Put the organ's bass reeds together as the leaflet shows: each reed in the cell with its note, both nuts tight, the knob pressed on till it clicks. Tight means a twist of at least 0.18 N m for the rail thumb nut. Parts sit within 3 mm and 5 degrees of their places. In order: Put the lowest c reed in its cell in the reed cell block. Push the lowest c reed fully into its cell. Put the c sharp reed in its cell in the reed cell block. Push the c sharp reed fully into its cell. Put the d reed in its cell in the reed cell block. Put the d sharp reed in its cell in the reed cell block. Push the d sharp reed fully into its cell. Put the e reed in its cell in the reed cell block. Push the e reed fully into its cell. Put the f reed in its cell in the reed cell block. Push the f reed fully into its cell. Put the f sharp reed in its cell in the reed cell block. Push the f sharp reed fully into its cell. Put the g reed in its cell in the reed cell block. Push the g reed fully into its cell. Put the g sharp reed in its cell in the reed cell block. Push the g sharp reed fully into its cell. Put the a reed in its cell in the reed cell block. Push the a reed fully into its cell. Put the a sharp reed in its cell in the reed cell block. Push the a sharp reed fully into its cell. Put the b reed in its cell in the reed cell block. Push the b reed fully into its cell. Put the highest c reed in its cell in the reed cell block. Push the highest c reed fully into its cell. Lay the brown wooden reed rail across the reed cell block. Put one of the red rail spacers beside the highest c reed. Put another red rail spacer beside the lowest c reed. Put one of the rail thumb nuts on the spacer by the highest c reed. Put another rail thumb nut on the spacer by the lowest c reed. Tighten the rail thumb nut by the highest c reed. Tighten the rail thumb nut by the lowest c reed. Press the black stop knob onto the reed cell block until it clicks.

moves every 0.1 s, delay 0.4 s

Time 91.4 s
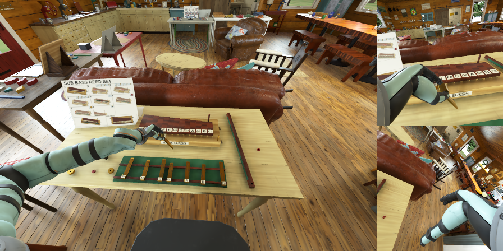C546 R621536332500600500552500585080t513490603i518589604m503590605e631522247 L471624349563577514523500403007t512474604i514447605m506462553e388584277

hold
hold
hold
hold
hold
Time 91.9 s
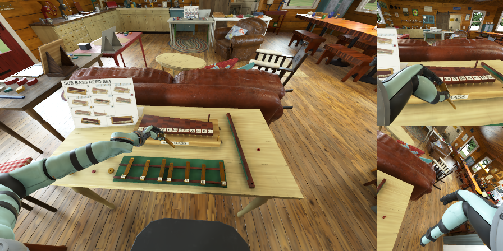C546 R621536332500600500552500585080t513490603i518589604m503590605e631522247 L471624349570570516522500403007t512474605i514447605m506462553e387587274

L500498498
hold
hold
L503507500
L506516501t503487496i501513495
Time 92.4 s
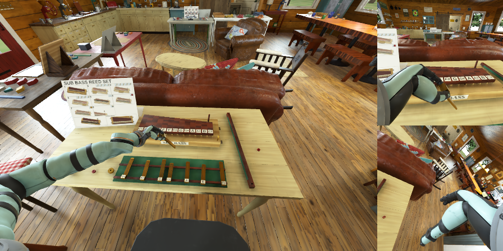C546 R621536332500600500552500585080t513490603i518589604m503590605e631522247 L471624349570570516522500403007t514474605i514447605m506462553e387587273

L505516500t502489497i500512496
L502512499i501511497
L500509499t501490497i501510497
L498509499
L496508498499500503500
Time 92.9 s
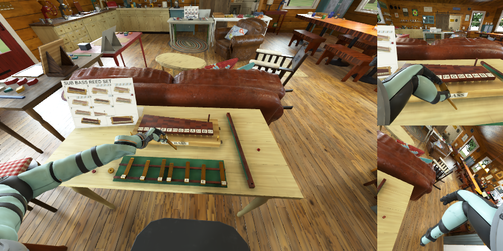C546 R621536332500600500552500585080t513490603i518589604m503590605e631522247 L473629349570570516522500403007t514474605i513447605m506462553e389590274

L492507497498500507500t500491497i501510497
L487507497498500510500
L485509496497500513500
L485510496497500514500e498490508
L487511496497500514500i501509497e500492508
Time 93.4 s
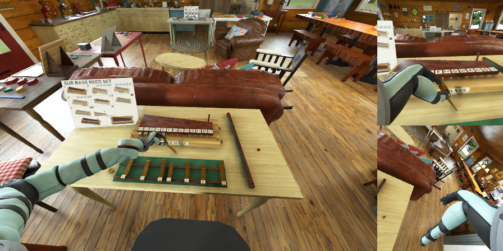C546 R621536332500600500552500585080t513490603i518589604m503590605e631522247 L472635349569571516522500403007t515474605i513447605m506462553e391594273

L488513497497500514500t500491498e503496507
L489514497497500514500e505498508
L490515497497500515500
L491515497497499515500
L493515497497499514500
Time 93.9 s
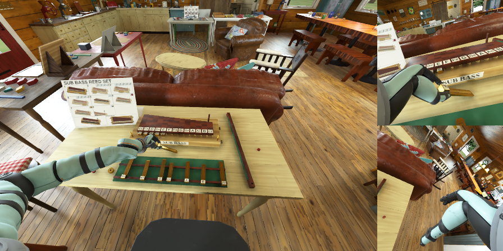C546 R621536332500600500552500585080t513490603i518589604m503590605e631522247 L464642347548587511522500403007t514475604i513447605m506462553e389589275

L495516498497500514500
L497515499497500514500
L498514499497500513500
L499511499497500511500
L499509499498500509500
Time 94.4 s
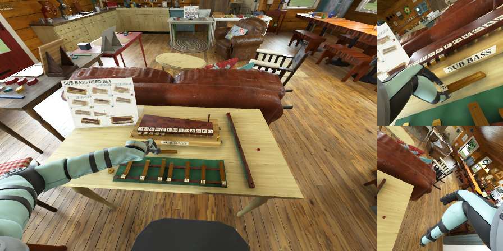C546 R621536332500600500552500585080t513490603i518589604m503590605e631522247 L458652346522597506523500403008t514475605i513447605m506462553e393590279

L499505499499500506500
L499501499
hold
L499501499
hold
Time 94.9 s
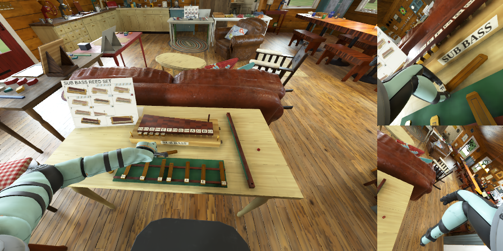C546 R621536332500600500552500585080t513490603i518589604m503590605e631522247 L457659346502600501522500403008t514475605i513447605m506462553e400594283

hold
L499500500
L499500502
L498500503
L498500504
hold
Lt500493498i501506498
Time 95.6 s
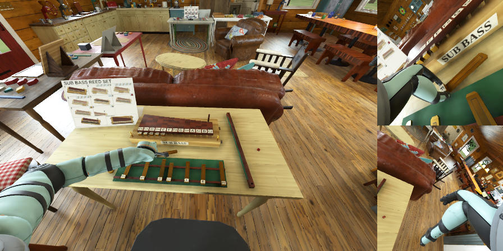C546 R621536332500600500552500585080t513490603i518589604m503590605e631522247 L457659346501600500522500403008t514475605i513447605m506462553e401594284

L499499499t500498500i500502500
Lt500501500i500499500
Lt500501500i500499500
Lt500502500i500499500
Lt500503500i500498500
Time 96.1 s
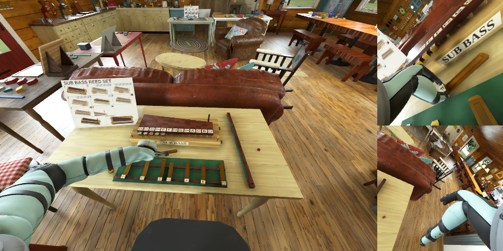C546 R621536332500600500552500585080t513490603i518589604m503590605e631522247 L457659347501600500522500403008t513475605i513447605m506462553e401594284

Lt500506500i500496500
hold
Lt500507500i500499500
hold
L499496498t500507501
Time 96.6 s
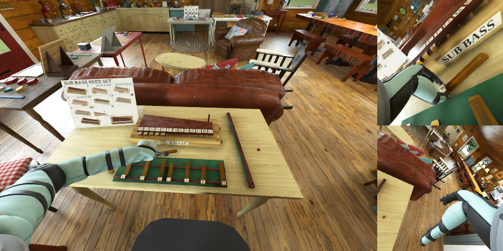C546 R621536332500600500552500585080t513490603i518589604m503590605e631522247 L456659347501600500523500403011t513476605i513444605m506462553e401594284

L499483498500501500500t500508501e496490504
L500471499500503500500m500500501
L500476499501509500500t500499500i500499500m500501504
L499487499502516499500t500497500m500500505
L499495500502518498500t499496500m499500505
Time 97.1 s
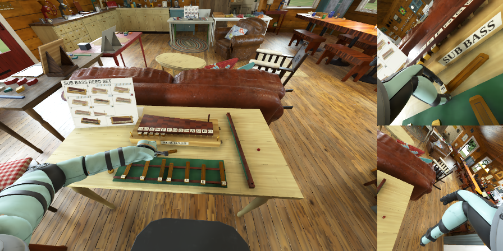C546 R621536332500600500552500585080t513490603i518589604m503590605e631522247 L456658347501600500522500403017t513482605i513442605m506462553e401594284

L499499500503518498500m499500505
L499500499503518498500m500501503
L499500499502518498500m500501503
L499500499502518498500m500500502
L499500499503519498500
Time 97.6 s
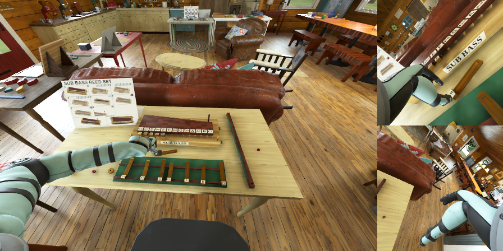C546 R621536332500600500552500585080t513490603i518589604m503590605e631522247 L457650348502600503498503400017t513482605i513441605m505463558e395587284

L499500499503518498500
L499500499502518498500
L499500499502518498500
L499500500502518498500
L500500499502518498500
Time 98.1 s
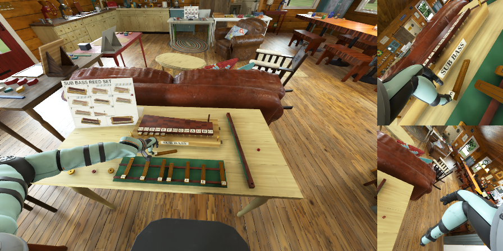C546 R621536332500600500552500585080t513490603i518589604m503590605e631522247 L457651348507600507464509407016t512481605i513441605m505463562e390581282

L500500499502519498500
L500500499502519498500
L499500500503518498500
L499499500503517499500e525472526
L500499499502518499500
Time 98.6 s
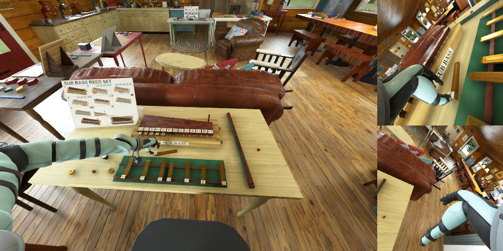C546 R621536332500600500552500585080t513490603i518589604m503590605e631522247 L457652348512599508437513423016t512481605i513441605m505463562e390572286

L499500498501519499500
L499500499501518499500
L500500499501514499500
L500500499501511499500
L500499499501507499500
